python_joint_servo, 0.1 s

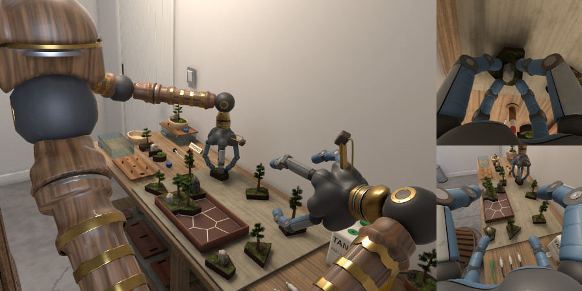R joints 93 49 -66 109 121 -91 77, 533 -393 336, 23 91 -34, 62 -41 -67, 132, tips 0 -76 179, 75 0 179, 0 76 179, -75 0 179. L joints 37 71 -89 78 71 -87 96, 784 222 62, 0 -1 -100, -56 -83 1, 42, tips 0 31 179, 31 0 179, 0 -30 179, -32 0 179. Torso joints 398. Base. Camera -12 -808 690, 56 74 -38, 81 -58 6
right.servo_j([1.630, 0.859, -1.148, 1.907, 2.110, -1.592, 1.346])
right.gripper.move(0.132)
right.move_thumb(0.000, -0.076, 0.179)
right.move_index(0.075, 0.000, 0.179)
right.move_middle(0.000, 0.076, 0.179)
right.move_ring(-0.075, 0.000, 0.179)
left.servo_j([0.648, 1.237, -1.545, 1.353, 1.244, -1.519, 1.679])
left.gripper.move(0.042)
left.move_thumb(0.000, 0.031, 0.179)
left.move_index(0.031, 0.000, 0.179)
left.move_middle(0.000, -0.030, 0.179)
left.move_ring(-0.032, 0.000, 0.179)
torso.move(0.398)
base.move(0.000, 0.000, 0.000)

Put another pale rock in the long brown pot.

right.gripper.move(0.133)
right.move_index(0.076, 0.000, 0.179)
right.move_ring(-0.076, 0.000, 0.179)
left.servo_j([0.649, 1.232, -1.547, 1.353, 1.236, -1.513, 1.678])
left.gripper.move(0.033)
left.move_thumb(0.000, 0.026, 0.179)
left.move_index(0.025, 0.000, 0.179)
left.move_middle(0.000, -0.024, 0.179)
left.move_ring(-0.027, 0.000, 0.179)
